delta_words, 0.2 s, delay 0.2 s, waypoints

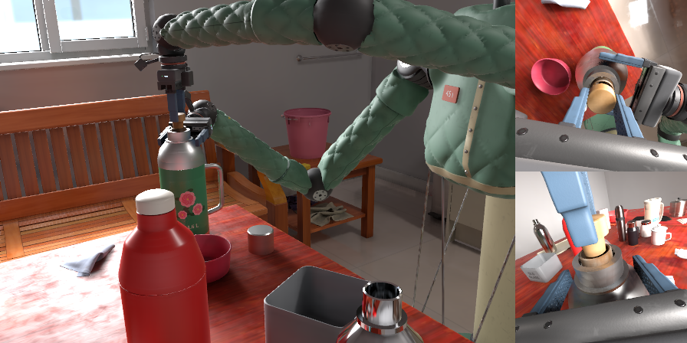R -216 301 1278, -20 15 -97, -98 -1 20, 92. L -216 233 1279, -1 100 0, 24 0 97, 37. Base. Camera 573, -1 29 96, 100 4 0

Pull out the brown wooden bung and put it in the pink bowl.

R down 10 tipaway 1 open 8 L right 0 tipaway 0 close 9 B500500500
